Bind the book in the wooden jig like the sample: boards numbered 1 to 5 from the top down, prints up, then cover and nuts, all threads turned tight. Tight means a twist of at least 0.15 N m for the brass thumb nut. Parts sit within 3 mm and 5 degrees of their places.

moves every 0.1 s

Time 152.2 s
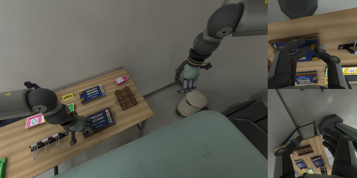C555 R562609332500600500518500402059t500461645i523538646m500538646r477538646e620512294 L429649286500600500403500478007t500513645i523471647m500488647r477471646e368549263 E478555

L500500501500442500500
L500499500500442500500e500503500
L500499499500443499500e502491502
L500500500500444499500
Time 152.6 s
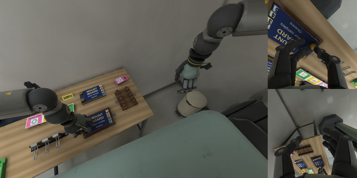C555 R562609332500600500518500402059t500461645i523538646m500538646r477538646e620512294 L429649287501600500464500407007t500513645i523471647m500488647r477471646e368548263 E478555

L500500500500452500500e500497501
L499501499500463500500
L499506499500479500500
L500512499500495500500
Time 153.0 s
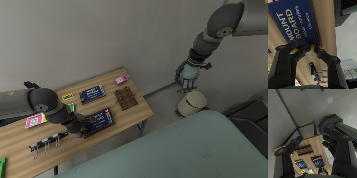C555 R562609332500600500518500402059t500461645i523538646m500538646r477538646e620511294 L429650287500600500508500400007t500513645i523471647m500488647r477471646e368549263 E478555

L500511499500514500500
L500508497500530500500
L500508497500543500500t500498500e502501503
L500508497500553500500t500497500e502500503
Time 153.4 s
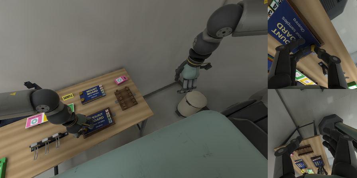C555 R561609332500600500518500402059t500461645i523538646m500538646r477538646e620512295 L429651288500600501460501408007t500514645i523471647m500490645r477471646e368549264 E478555

L499508497500558500500t500496500e503500504
L499508497499558500500
L498508497499558500500t500495500
L498508497500558500500
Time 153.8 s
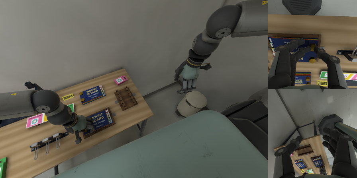C555 R561610332500600500518500402059t500461645i523538646m500538646r477538646e620512295 L429652287500600500405500470007t500513645i523471647m500489645r477471646e368548265 E478555

L498508498500558500500
L498508498500559500500
L498508498500558500500
L498508499500558501500
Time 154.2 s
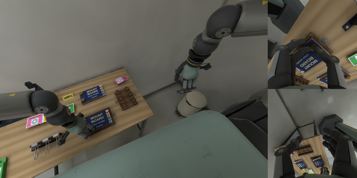C555 R561609333500600500518500402059t500461645i523538646m500538646r477538646e620512295 L429652287501600501416500554006t500512645i523471647m500488645r477471646e368547264 E478555

L498508499500559501500e504500505
L498508499500558501500e502500503
L498508499500559500500e503501503
L498508500500559500500e503499504
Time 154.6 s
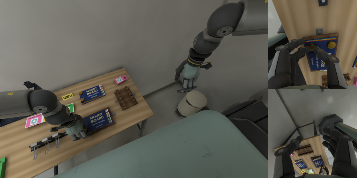C555 R561608333500600500518500402059t500461645i523538646m500538646r477538646e620511295 L428651287501600500487500599007t500511646i523471647m500487645r477471646e368544265 E478555

L498508500500558501500e504499506
L498508500500558501500e504500506
L498508500500559500500e503500504
L498509500500559500500e501499503
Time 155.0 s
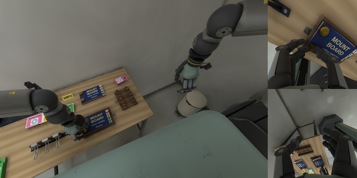C555 R561609332500600500518500402059t500461645i523538646m500538646r477538646e619512295 L428651287501600500567500574007t500511645i523471647m500487645r477471646e369542266 E478555

L498509500501558500500e502502503
L498508500501558500500e500506501
L498508500500558500500
L499509501500558500500
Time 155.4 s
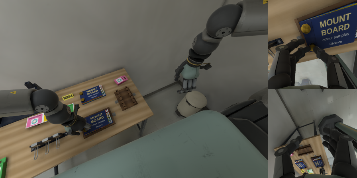C555 R561609333500600500518500402059t500461645i523538646m500538646r477538646e620512295 L428652288501600500600499497006t500511646i523471647m500487645r477471646e370541267 E478555

L499509500501558500500e499512500
L500509500501556500500e499514500
L499509500500548500500e500507502
L499508500500538500500e503504504
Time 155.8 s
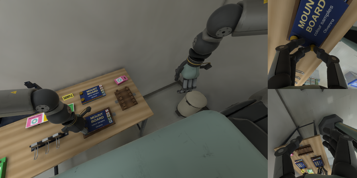C555 R561609333500600500518500402059t500461645i523538646m500538646r477538646e620512295 L429652288500600500570500429006t500512646i523471647m500488646r477471646e370542267 E478555

L499509500500522500500e503504504
hold
hold
hold
L499500500
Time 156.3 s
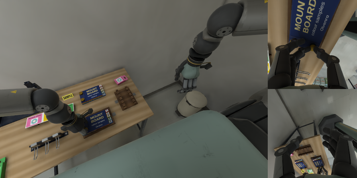C555 R561608333500600500518500402059t500461645i523538646m500538646r477538646e620511295 L429651288500600500561500421006t500512646i523471647m500488645r477471646e370541267 E478555

L498493500501498500500
L498493500501486500500t500501499
L499496499500472500500t500502497
L499498498500458500500
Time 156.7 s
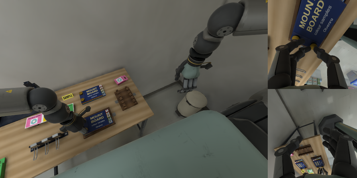C555 R562608332500600500518500402059t500461645i523538646m500538646r477538646e620511294 L429649287500600500577500436007t500512645i523471647m500488647r477471646e370540265 E478555

L499499499501448500500t500501499e499503499
L499500499501444500500t500500501
L499500498500443499500
L499500498500442499500e499504498
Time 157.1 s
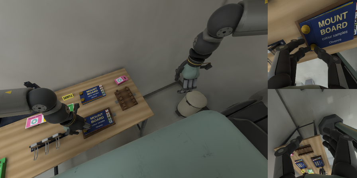C555 R562609332500600500518500402059t500461645i523538646m500538646r477538646e620511294 L428649287500600500599500512008t500514645i523471647m500488647r477471646e369543264 E478555

L499500498500442500500
L500500498500443500500
L500500497500443500500
L500500497500442500500e499504499
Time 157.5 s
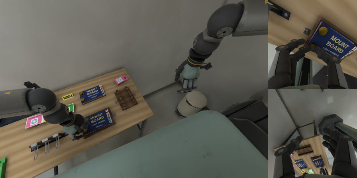C555 R562609332500600500518500402059t500461645i523538646m500538646r477538646e620511294 L428649287500600500555500584007t500513645i523471647m500488647r477471646e368545263 E478555

L500500498500443499500
L501499498500443499500e500504499
L501499498500442500500
L501500498500443500500e500502501
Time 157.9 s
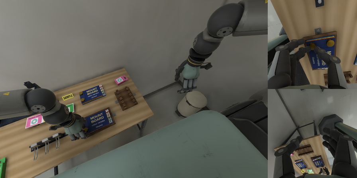C555 R562609332500600500518500402059t500461645i523538646m500538646r477538646e620511294 L428649287500600500471500596007t500513645i523471647m500488647r477471646e368547263 E478555

L501500498500443500500
L501500499500443500500
L501500499500443500500
Re499499500 L501500499500443500500e500503500
